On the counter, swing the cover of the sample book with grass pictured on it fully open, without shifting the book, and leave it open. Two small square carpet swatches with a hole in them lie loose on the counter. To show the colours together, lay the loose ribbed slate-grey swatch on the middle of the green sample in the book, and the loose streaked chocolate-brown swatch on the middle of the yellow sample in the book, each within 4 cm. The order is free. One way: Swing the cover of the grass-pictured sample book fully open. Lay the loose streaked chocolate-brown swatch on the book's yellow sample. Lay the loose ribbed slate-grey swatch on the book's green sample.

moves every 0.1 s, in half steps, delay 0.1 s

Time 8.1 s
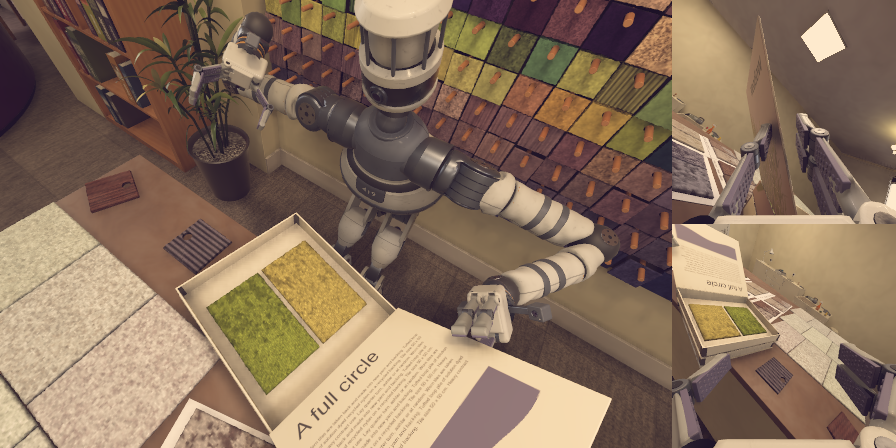C553 R453592387486529405410456500120e434625479 L556606283439448440478439576030e652632347

L525562469552508521500
L522564474552508521500
L518566481552508521500e510498521
L515566487551508519500e506500520
L511564491551508519500e506504520
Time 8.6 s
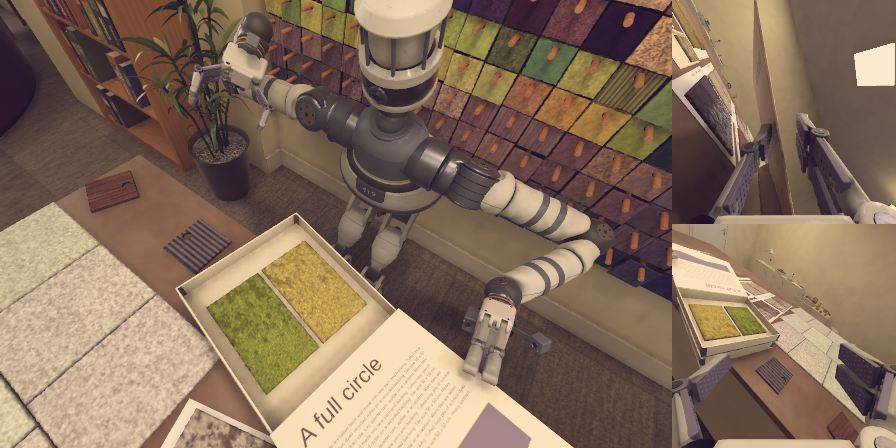C553 R453592387486529405410456500120e434625479 L563624276442471424498407537030e654634354

L507554496544508518500e503508517
L504546499537506514500
L501534501527506510500
L504526501520504506500
L517514506
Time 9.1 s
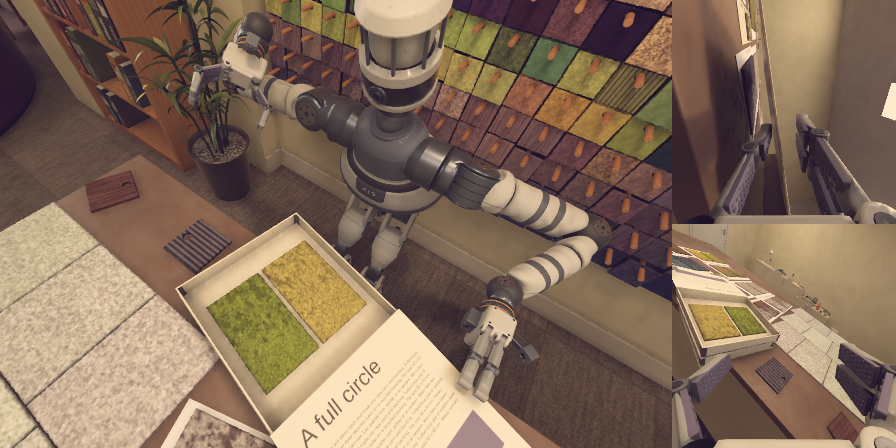C553 R453592387486529405410456500120e434625479 L564634275440486421511401510030e655635357

L533506510504500501500
L543504511
L544500510
L542488508
L537476508
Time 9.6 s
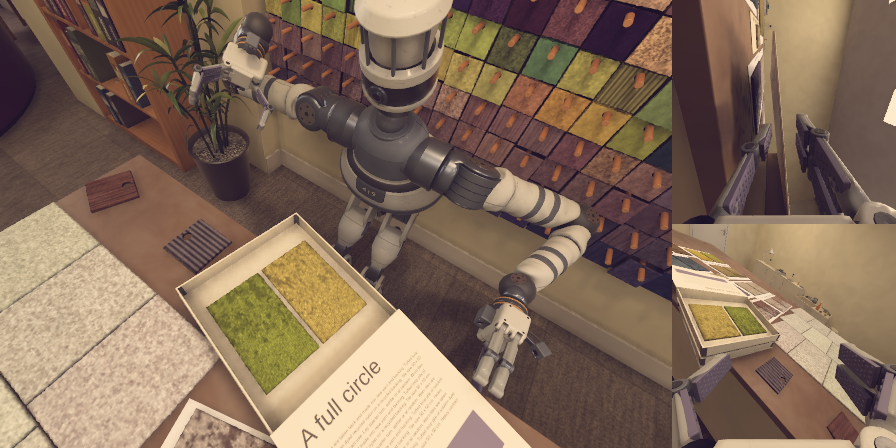C553 R453592387486529405410456500120e434625479 L573635278440488421512401506030e657639370

L523480506
L510490501
hold
hold
hold
R506466545479500473500 L517472506500500500540
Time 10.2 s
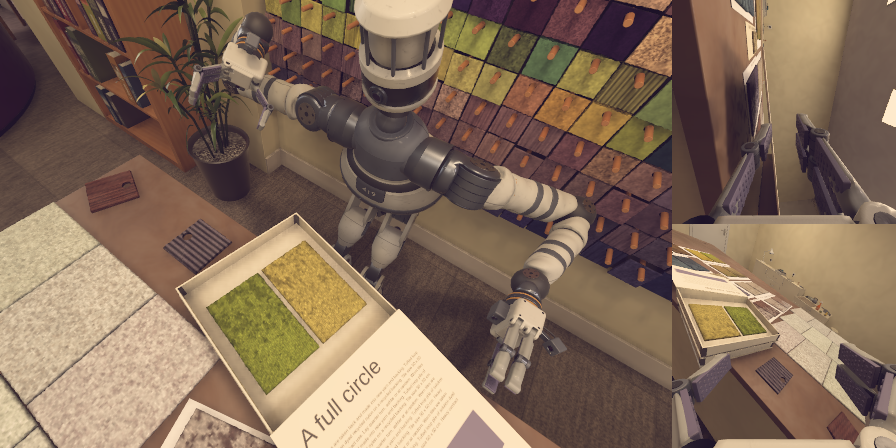C553 R453592387486529405410456500120e434625479 L576632278440488421512401507030e657638373

R515432593454498447500 L534444511500500500540
R522422631439494437500 L542428508500500500540
R526434644436488440500 L542426494499498499540
R534454651435482450500 L541426479499498501540
R535474658433478459500 L537428474499500501540
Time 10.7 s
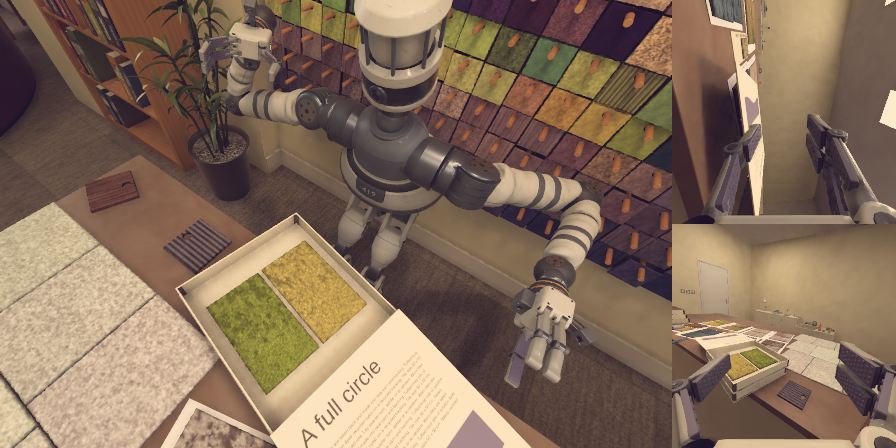C553 R458578414495491401400499505120e434647470 L585618279440489421511401506070e659627379

R539500660432476469500 L528442477499500501540
R541526658426478478500 L518458481499500501540
R541554647422480488500 L510478490499498501533
R538576636418484495500 L504492496
R535594616414490502500
